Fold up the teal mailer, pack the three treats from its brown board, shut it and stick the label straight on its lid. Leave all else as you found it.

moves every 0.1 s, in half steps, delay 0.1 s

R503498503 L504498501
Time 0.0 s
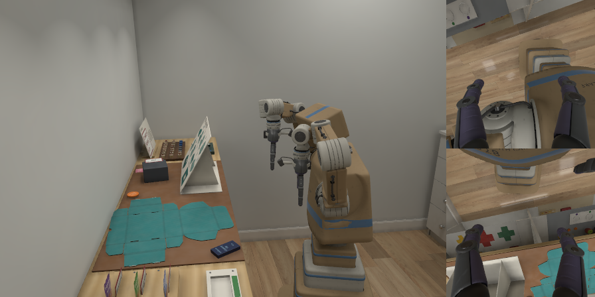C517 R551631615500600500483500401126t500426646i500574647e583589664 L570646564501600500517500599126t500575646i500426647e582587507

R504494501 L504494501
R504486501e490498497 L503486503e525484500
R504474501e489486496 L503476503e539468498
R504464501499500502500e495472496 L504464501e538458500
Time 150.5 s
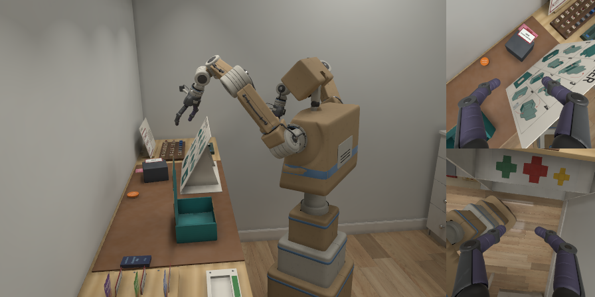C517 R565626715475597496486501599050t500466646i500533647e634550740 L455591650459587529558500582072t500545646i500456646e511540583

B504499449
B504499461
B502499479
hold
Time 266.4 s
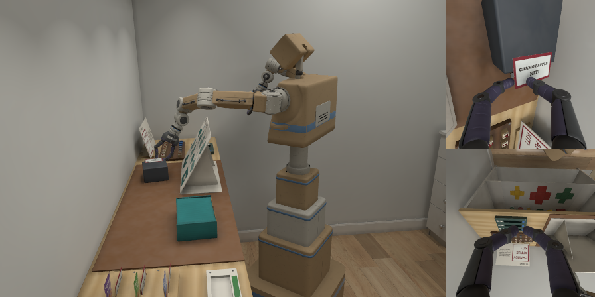C517 R537612780453588497507500400006t500488646i500511647e597552825 L415651695449585487418447478018t500517646i500483646e482570665

Lt500495500i500505500
Lt500495500i500505500
Lt500500499i500506500
Lt500500499i500507499
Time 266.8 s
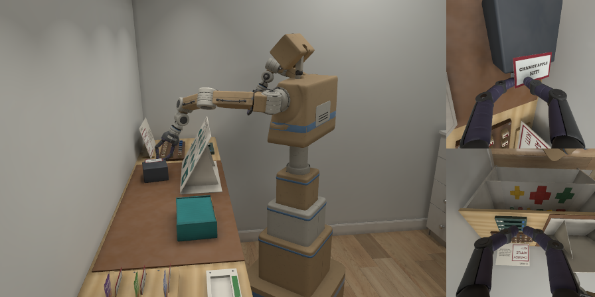C517 R537612780453588497507500400006t500488646i500511647e597552825 L415651695449585487418447478011t500513647i500485647e482570665

L502498499t500493497i500510496
Lt500491497i500511495
Lt500493498i500508496
hold
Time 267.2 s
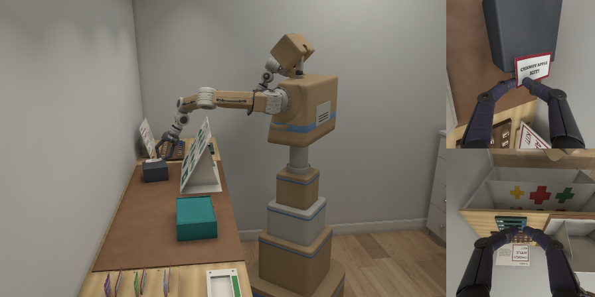C517 R537612780453588497507500400006t500488646i500511647e597552825 L415651695449585487418447478004t500510645i500489645e482570665

hold
hold
L500498497i500505499
L499494498
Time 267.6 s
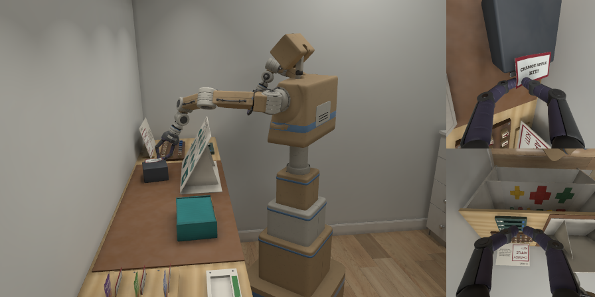C517 R537612780453588497507500400006t500488646i500511647e597552825 L415650695449585487418447478003t500509645i500490645e482570665

L498492497i500506498
L498492497t500496499i500508497
L498494497t500495498i500510496
Lt500495498
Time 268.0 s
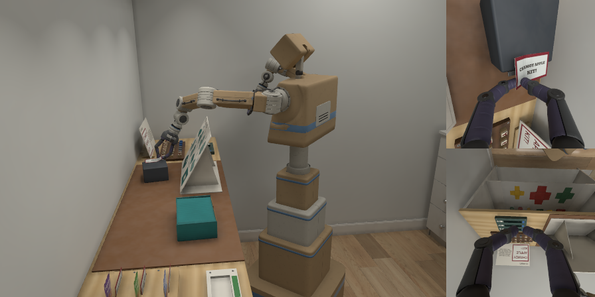C517 R537612780453588497507500400006t500488646i500511647e597552825 L414649695449585487418447478000t500507645i500491645e482569666

L500496497t500494497i500510496
L500498497t500493497i500510496
Lt500492497i500511496
Lt500492496i500512495
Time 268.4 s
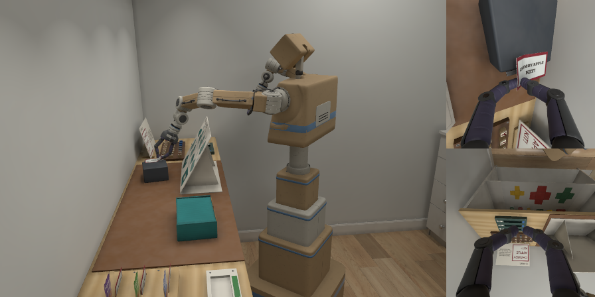C517 R537612780453588497507500400006t500488646i500511647e597552825 L414649695449585487418447478000t500506644i500492644e482569666

L500498497t500491496i500514494
L497490495t500490495i500515493
L491480494t500490495i500516492
L488474494t500489494i500516492
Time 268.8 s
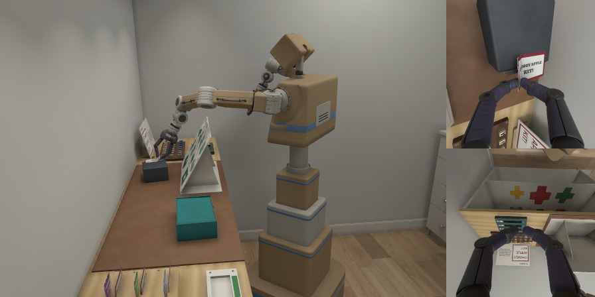C517 R537612780453588497507500400006t500488646i500511647e597552825 L413648695449585487418447478000t500506644i500494644e482568666

L488468494t500488494i500517492
L489466495t500490495i500513494
L489466495t500490496i500512495
L487464495
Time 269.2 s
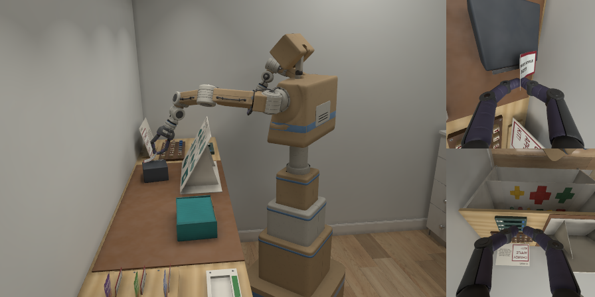C517 R537612780453588497507500400006t500488646i500511647e597552825 L410642694449585487418447478000t500506644i500494644e482566666

L484462494
L484458494
L487454495
L497448500498502501500
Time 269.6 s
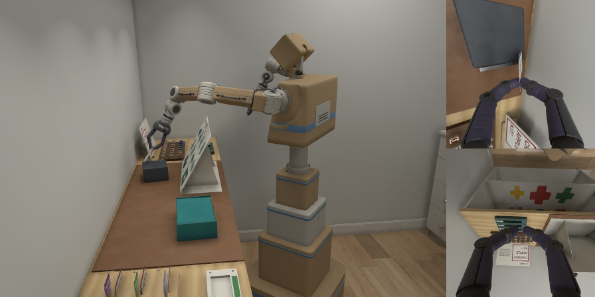C517 R537612780453588497507500400006t500488646i500511647e597552825 L405634693449585487418448478000t500505645i500494645e483564669

L509446506498506501500
L528454529500522497500
L543466550500538493500
L550474560500544493500t500489494i500515493
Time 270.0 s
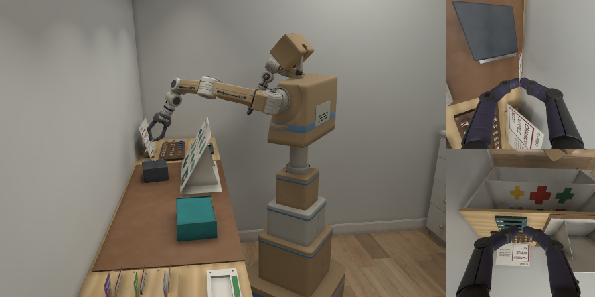C517 R537612780453588497507500400006t500488646i500511647e597552825 L408624697449586493415449488000t500505645i500494645e484558668

L553476563500546493500t500486492i500519490
L553478563501546494500t500484490i500522487e505478487
L551480564500548497500t500482489i500526485e505482489
L550482563502548499500t500479487i500529482e503488490
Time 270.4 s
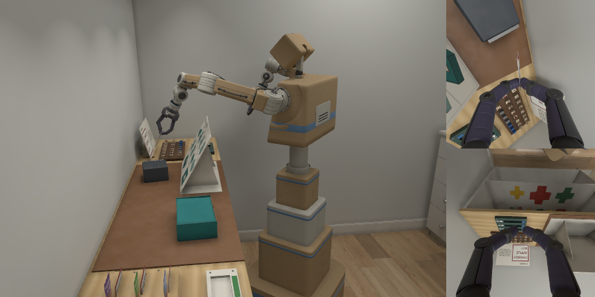C517 R537612780453588497507500400006t500488646i500511647e597552825 L419620712453588510414452519000t500505644i500494644e485552663

L551484564503548500500t500477485i500532479e503492490
L551484564504548502500t500480487i500528482
L550486563503546505500t500481488i500527483
L546488558503542505500t500480487i500528482
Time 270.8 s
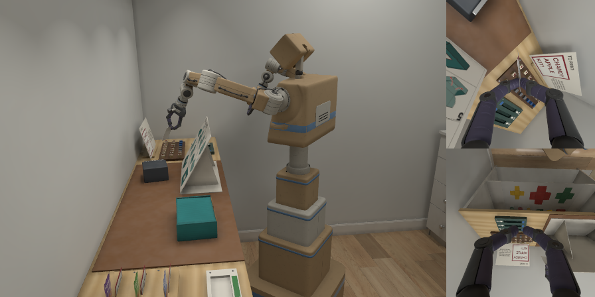C517 R537612780453588497507500400006t500488646i500511647e597552825 L429617726458587527427450547000t500505644i500494644e485550660

L540488550503536505500t500485491i500521488
L524492530504522502500t500488494i500516492
L509496509503508500500t500491496i500512495
Lt500491495
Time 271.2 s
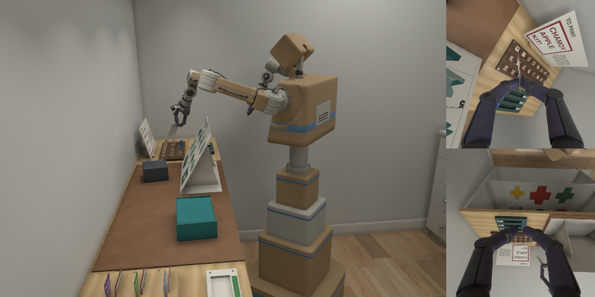C517 R537612780453588497507500400006t500488646i500511647e597552825 L436616735463585538440447560000t500505644i500494644e485549660

hold
hold
L504496499
B499502501
B497508506
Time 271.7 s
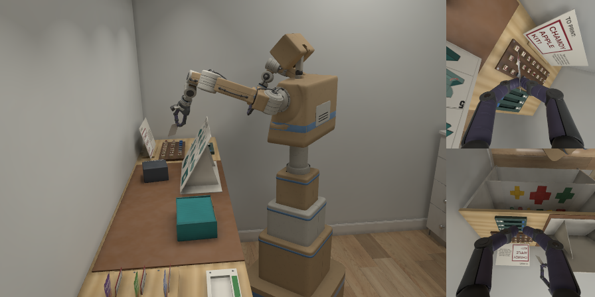C517 R537612780453588497507500400006t500488646i500511647e597552825 L436616735463585538440447560000t500506644i500494645e485550659

B493517513
B489525519
B484534526
B481540531
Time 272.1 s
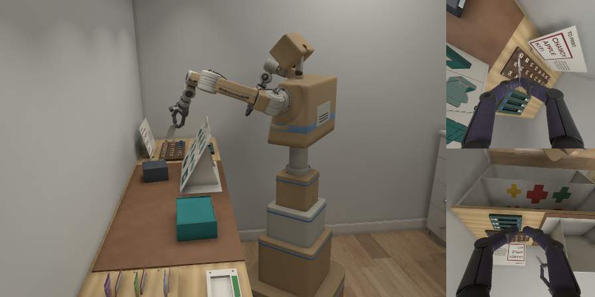C517 R533612772453588495510500401006t500488646i500511647e591551818 L433616723462585536438447558000t500506644i500494645e485549648

B480545534
B477550538
B476551539
B475553541
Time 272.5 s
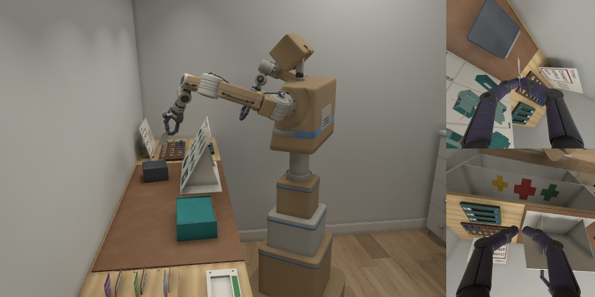C517 R523612743454588491520500402006t500488646i500511647e577551796 L429616684458585532433447552000t500506644i500494645e488549616

B475553542
B476550539
B478548536
B481542532
